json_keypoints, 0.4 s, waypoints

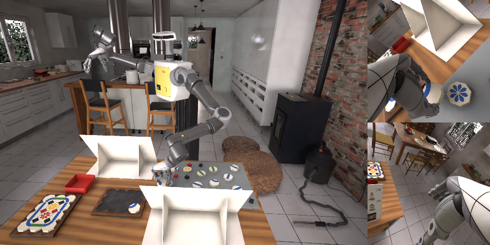R 550 -119 1444, 0 0 -100, 100 0 0, 104, tips 9 -10 133, 25 112 135, 7 113 135, -11 113 131. L 461 524 918, -2 1 -100, -59 81 2, 31, tips 13 -17 134, 17 -81 136, 7 -47 69, -11 -45 61. Base. Camera 893 1291 1609, -56 -74 -37, -80 60 1
{"right": {"points": [550.5, -118.3, 1563.9, 488.4, -118.7, 1444.1, 612.1, -118.7, 1443.8], "thumb": [8.8, -10.0, 133.1], "index": [24.9, 112.2, 134.9], "middle": [6.5, 112.7, 135.3], "ring": [-11.4, 113.1, 131.4]}, "left": {"points": [462.8, 523.1, 1037.9, 445.8, 544.3, 918.3, 475.5, 503.4, 917.6], "thumb": [13.1, -17.2, 134.1], "index": [16.8, -80.7, 135.8], "middle": [6.8, -47.2, 69.1], "ring": [-10.7, -44.9, 61.1]}, "base": [0.0, 0.0, 0.000]}

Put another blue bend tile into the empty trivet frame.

{"right": {"points": [550.0, -118.9, 1564.1, 487.8, -119.2, 1444.3, 611.5, -119.2, 1444.0]}, "left": {"points": [547.3, 492.2, 1034.3, 530.3, 506.9, 915.1, 557.5, 483.1, 913.7], "thumb": [14.1, -27.1, 133.1], "index": [17.5, -71.7, 134.6], "middle": [6.8, -48.2, 67.5], "ring": [-10.7, -46.7, 60.5]}}
